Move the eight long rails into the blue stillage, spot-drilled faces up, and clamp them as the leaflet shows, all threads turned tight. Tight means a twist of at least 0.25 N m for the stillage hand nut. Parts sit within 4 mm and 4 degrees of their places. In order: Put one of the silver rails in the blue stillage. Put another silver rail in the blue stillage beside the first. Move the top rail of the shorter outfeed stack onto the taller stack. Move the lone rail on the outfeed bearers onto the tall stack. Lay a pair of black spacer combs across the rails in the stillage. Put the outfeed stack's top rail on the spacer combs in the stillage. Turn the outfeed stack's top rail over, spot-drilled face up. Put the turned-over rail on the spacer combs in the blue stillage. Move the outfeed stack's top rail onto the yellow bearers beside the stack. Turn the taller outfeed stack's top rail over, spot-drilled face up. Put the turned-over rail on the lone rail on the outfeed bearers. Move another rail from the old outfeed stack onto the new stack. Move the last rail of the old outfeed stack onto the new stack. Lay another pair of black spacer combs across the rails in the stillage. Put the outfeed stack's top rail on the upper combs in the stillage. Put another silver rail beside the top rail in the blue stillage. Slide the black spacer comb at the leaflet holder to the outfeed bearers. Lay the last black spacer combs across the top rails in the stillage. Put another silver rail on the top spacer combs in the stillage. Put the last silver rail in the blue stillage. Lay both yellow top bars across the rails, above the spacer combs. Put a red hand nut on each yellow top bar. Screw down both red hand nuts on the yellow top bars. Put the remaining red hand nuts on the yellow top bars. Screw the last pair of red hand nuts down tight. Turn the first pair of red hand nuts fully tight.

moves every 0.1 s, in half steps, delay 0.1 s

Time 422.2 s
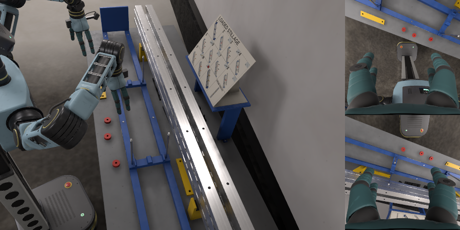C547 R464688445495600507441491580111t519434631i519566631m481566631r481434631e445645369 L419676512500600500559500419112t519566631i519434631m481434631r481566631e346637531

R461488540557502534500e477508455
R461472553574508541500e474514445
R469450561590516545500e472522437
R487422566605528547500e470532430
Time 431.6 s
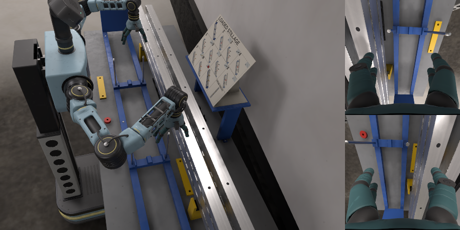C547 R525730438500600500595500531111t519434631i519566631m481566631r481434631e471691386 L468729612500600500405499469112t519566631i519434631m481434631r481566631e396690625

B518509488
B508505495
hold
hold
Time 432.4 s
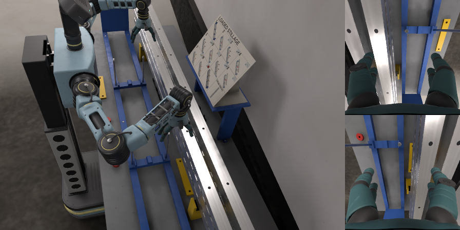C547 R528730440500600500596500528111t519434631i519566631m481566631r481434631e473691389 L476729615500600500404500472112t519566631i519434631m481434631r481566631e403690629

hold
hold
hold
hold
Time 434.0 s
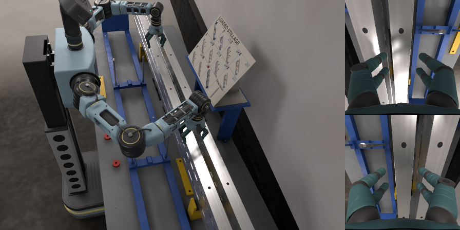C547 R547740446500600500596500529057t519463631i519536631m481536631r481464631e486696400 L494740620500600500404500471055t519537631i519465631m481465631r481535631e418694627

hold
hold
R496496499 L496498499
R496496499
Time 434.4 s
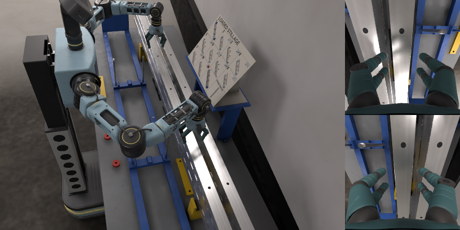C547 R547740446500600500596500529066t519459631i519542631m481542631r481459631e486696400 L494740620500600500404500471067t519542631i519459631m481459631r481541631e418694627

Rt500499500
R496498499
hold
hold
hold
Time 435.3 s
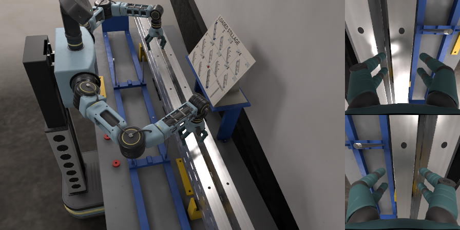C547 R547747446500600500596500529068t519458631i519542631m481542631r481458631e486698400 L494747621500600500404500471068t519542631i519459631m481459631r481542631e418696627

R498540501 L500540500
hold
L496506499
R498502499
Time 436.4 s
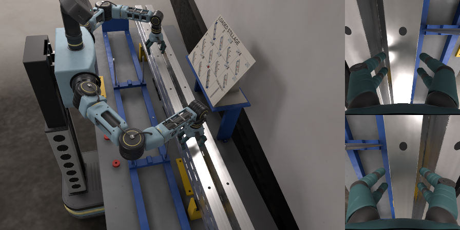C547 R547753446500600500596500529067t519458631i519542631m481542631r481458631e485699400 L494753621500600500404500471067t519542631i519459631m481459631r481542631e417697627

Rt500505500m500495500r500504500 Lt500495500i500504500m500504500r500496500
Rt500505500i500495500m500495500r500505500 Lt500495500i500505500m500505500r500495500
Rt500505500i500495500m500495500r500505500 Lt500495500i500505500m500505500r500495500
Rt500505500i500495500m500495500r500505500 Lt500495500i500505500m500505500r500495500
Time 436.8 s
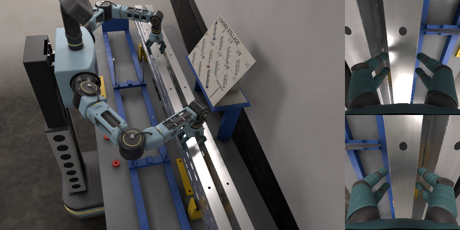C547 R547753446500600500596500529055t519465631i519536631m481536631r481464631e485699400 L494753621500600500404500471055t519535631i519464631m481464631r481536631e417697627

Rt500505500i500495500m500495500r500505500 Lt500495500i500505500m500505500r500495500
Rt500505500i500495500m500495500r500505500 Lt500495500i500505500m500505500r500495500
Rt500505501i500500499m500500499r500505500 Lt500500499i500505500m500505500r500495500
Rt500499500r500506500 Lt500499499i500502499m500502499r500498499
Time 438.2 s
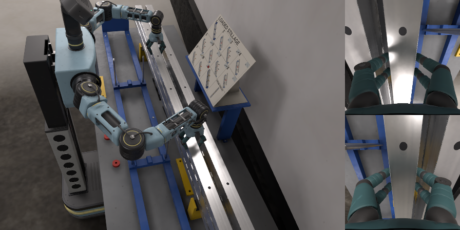C547 R547751446500600500596500529043t519472630i519531631m481531631r481472631e485699399 L495751621499600500404499471044t519529630i519470631m481470631r481529631e417697627

R464384489 L466384489e485464506
R429404476 L429404478
R400436468 L400434468
R377470462 L377470462
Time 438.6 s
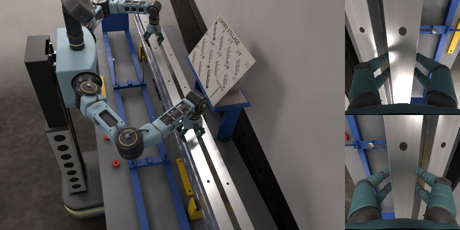C547 R539736443501600500596499529043t519472630i519531631m481531631r481472631e480694394 L486736618500600500404500471043t519529630i519470631m481470631r481529631e410692628

R368484460 L370484460
R366490459 L368490458
R366492459 L366492459
R366492459 L366492459
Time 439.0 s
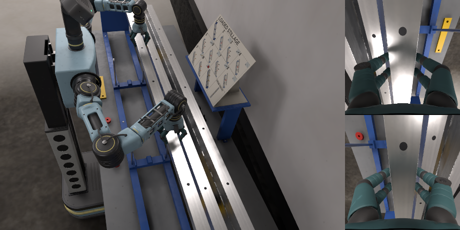C547 R518735437501600500596499529043t519472630i519531631m481531631r481472631e463690383 L465735612501600500404501471043t519529630i519470631m481470631r481529631e390690627

R370496460 L368496460
R381516463 L381516463
R402542469e396480486 L402542469
R436576481e436488495 L436576481e441492469
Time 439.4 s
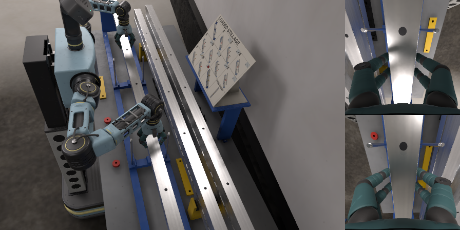C547 R498738431501600500596499529043t519472630i519531631m481531631r481472631e442685378 L446739606501600500404501471043t519529630i519470631m481470631r481529631e370687620

R468602490e479496500 L468602490e477498486
R489620497 L491618496
R498624499 L498624499
R496624499 L496624499
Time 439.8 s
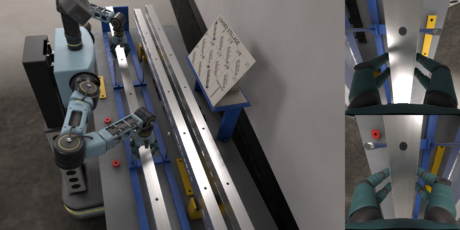C547 R495758430500600500596500529043t519472630i519531631m481531631r481472631e441685378 L442758605500600500404500471043t519529630i519470631m481470631r481529631e369687619

R493622498 L493624498
R493620498 L493620498
R494612500 L494610500
R496578499 L496578499
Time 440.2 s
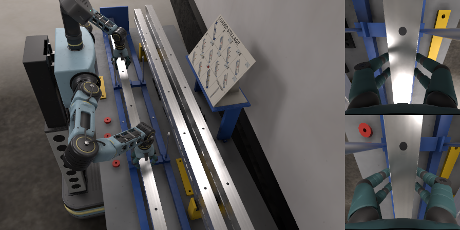C547 R495780430500600500596500529043t519472630i519531631m481531631r481472631e450688379 L442780605499600500404499471043t519529630i519470631m481470631r481529631e377689624

R496542499 L498542499
hold
R496498499
hold
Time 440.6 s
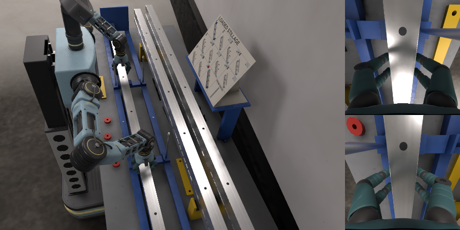C547 R494786430500600500596500529043t519472630i519531631m481531631r481472631e453690380 L442786605500600500404500471043t519529630i519470631m481470631r481529631e380690625

hold
hold
hold
R496508501 L496510499
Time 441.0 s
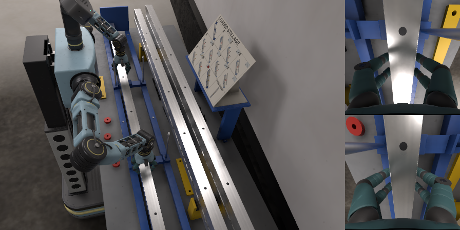C547 R495786430500600500596500529043t519472630i519531631m481531631r481472631e453690380 L442786605500600500404500471043t519529630i519470631m481470631r481529631e380691625

R496524501 L496526499
R496532501 L496532501
R496526501 L498526501
R496512499
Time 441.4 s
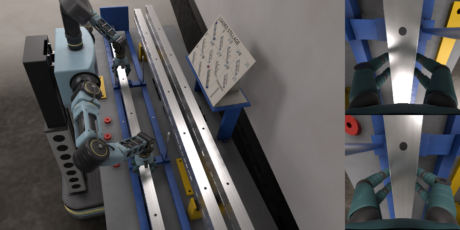C547 R494792430500600500596500529043t519472630i519531631m481531631r481472631e456692381 L442792605500600500404500471043t519529630i519470631m481470631r481529631e383692626

R496502499
hold
L498496499
R498496499
hold
R498504499t500513497i500479495m500479495r500520494 L498504499t500487497i500521494m500521494r500479494
Rt500499500i500499500m500501500r500501500 Lt500499500i500499500m500501500r500501500
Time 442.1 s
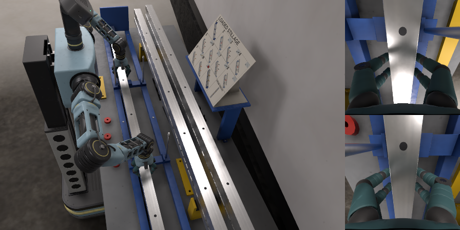C547 R494792430500600500596500529043t519472630i519531631m481531631r481472631e456693381 L442792605500600500404500471044t519529630i519470631m481470631r481529631e383692626

Rt500498500i500502500m500502500r500498500 Lt500502500i500498500m500498500r500502500
Rt500496500i500504500m500504500r500496500 Lt500504500i500497500m500496500r500504500
Rt500489500i500509500m500509500r500488500 Lt500511500i500491500m500491500r500511500
Rt500485501i500515500m500515500r500483500 Lt500515501i500485500m500486500r500515500
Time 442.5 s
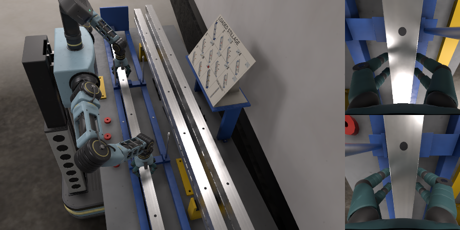C547 R494793430500600500596500529051t519468630i519535631m481535631r481469631e456693381 L442793605500600500404500471051t519533630i519466631m481466631r481533631e384693626

Ri500509500m500509500r500488500 Lt500510501i500489500m500490500r500511500
Ri500504500m500504500 Li500495500
Rt500499500
hold
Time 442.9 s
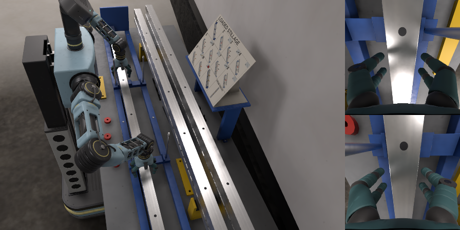C547 R494793430500600500596500529074t519455631i519546631m481546631r481455631e456693381 L442793605500600500404500471074t519545631i519455631m481455631r481545631e384693626

R498484501 L500484500
R498458501 L500458500
R511432503 L511430503
R532414510 L532414510
R556406515499500498500 L554406516501500498500
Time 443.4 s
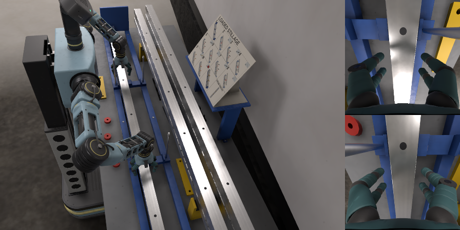C547 R495786430500600500596500529074t519455631i519546631m481546631r481455631e454690380 L443786605500600500404500471074t519545631i519455631m481455631r481545631e380690625

R575402522 L573404523
R584404526501500498500 L584404526
R591406528 L591406526499500498500
R596410529501500498500 L597410529501500498500
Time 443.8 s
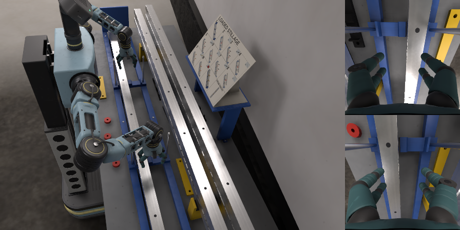C547 R507770434501600500596499529074t519455631i519546631m481546631r481455631e458691381 L455770609501600500404501471074t519545631i519455631m481455631r481545631e385691626

R600416532501500496500 L602416529
R605426535 L609426532501500496500
R612436535501500496500e583514545 L613436532501500496500e593506511
R614446536501500496500e586508553 L614446534e597504506
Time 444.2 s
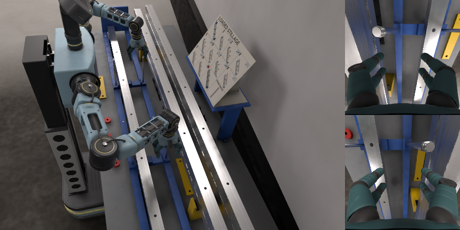C547 R524757439503600501596497529074t519455631i519546631m481546631r481455631e470695387 L472757614502600501404502471074t519545631i519455631m481455631r481545631e398694628

R614454534501500496500 L614454534503500495500e599500499
R594466530501500496500 L595466527e582502496
R562478520 L563478517e555500495
R529488508 Le526500497
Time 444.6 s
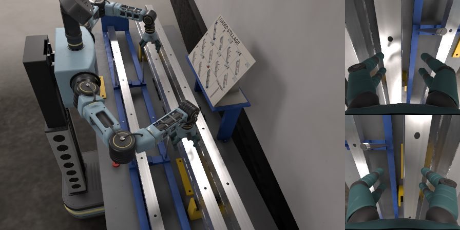C547 R542750444503600502596496529074t519455631i519546631m481546631r481455631e481695395 L490750619504600501404504471074t519545631i519455631m481455631r481545631e412694628

L507494502
hold
hold
hold
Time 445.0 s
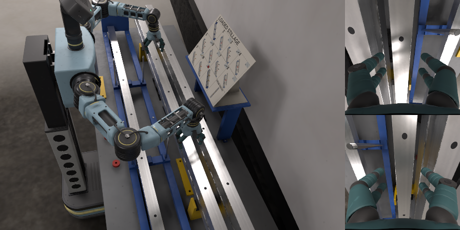C547 R544749445505600502596495529074t519455631i519546631m481546631r481455631e482695396 L492749620505600501404505471074t519545631i519455631m481455631r481545631e413693628

hold
hold
R498500501
L500498500
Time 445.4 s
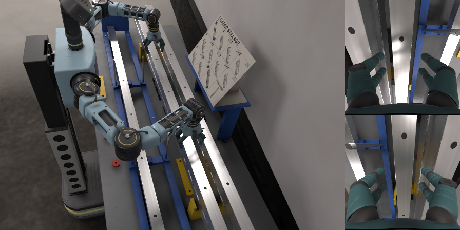C547 R545749445505600502596495529074t519455631i519546631m481546631r481455631e482695396 L492749620505600502404505471074t519545631i519455631m481455631r481545631e413693628

R500500500 L500500500
hold
hold
hold
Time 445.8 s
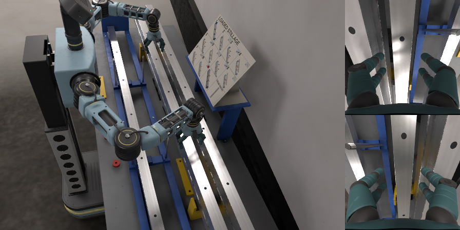C547 R545749445505600502596495529074t519455631i519546631m481546631r481455631e482695396 L492750620505600502404505471074t519545631i519455631m481455631r481545631e413694628

L498498499
R497504503 L496502501
R492528517 L492528515
R490556530 L487556529
R489568528 L489568528
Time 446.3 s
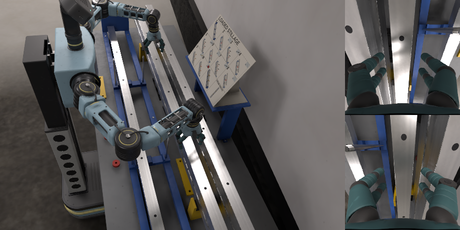C547 R544753447505600502596495529074t519455631i519546631m481546631r481455631e483696397 L492753622505600502404505471074t519545631i519455631m481455631r481545631e413694628

R492562517 L491562519
R495540505 L495542505
R496522499
R498508499 L498506499
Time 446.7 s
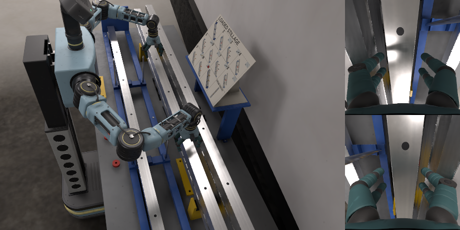C547 R544761449505600501596495529074t519455631i519546631m481546631r481455631e484699398 L491762624505600501404505471074t519545631i519455631m481455631r481545631e412696628

hold
L498500501
hold
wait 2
Rt500504500i500496500m500495500r500504500 Lt500495500i500505500m500505500r500494500
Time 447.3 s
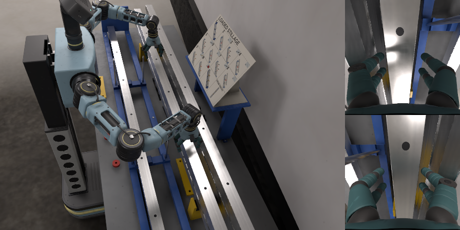C547 R544762449505600502596495529074t519455631i519546631m481546631r481455631e484699398 L491762624505600502404505471074t519545631i519455631m481455631r481545631e412696628

L498498499
Rt500504500i500496500r500504500 Lt500495500i500505500m500505500
Rt500504500i500496500m500495500r500505500 Lt500495500i500505500m500505500r500495500
Rt500505500i500496500m500495500 Lt500495500i500505500m500505500r500495500
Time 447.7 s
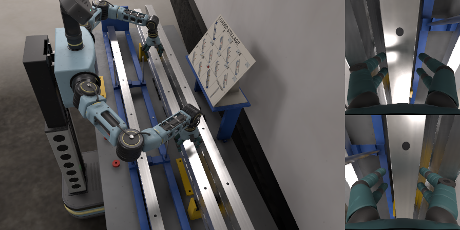C547 R544762449505600502596495529065t519460631i519541631m481541631r481459631e484699398 L491762624505600502404505471063t519539631i519460631m481460631r481539631e412696628

Ri500495500m500495500r500505500 Lt500495500i500505500m500505500r500495500
Rt500505500i500495500m500495500r500505500 Lt500495500i500505500m500505500r500495500
Rt500505500i500495500m500495500r500505500 Lt500495500i500505500m500505500r500495500
Rt500505500i500495500m500501500r500505500 Lt500495500i500499500m500499500r500495500
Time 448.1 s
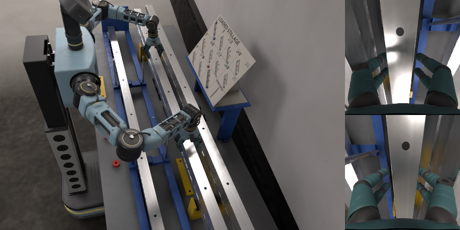C547 R544762449505600502596495529054t519466631i519537631m481536631r481465631e484699398 L491762624505600502404505471052t519533631i519465631m481464631r481534631e412696628

Rt500505500i500500499m500501500r500505500 Lt500495500i500499500m500499500r500495500
Rt500505500i500501500r500505500 Lt500495500r500495500
Rt500505500r500505500 Lt500495500r500495500
Rt500506500r500505500 Lt500499500r500495500
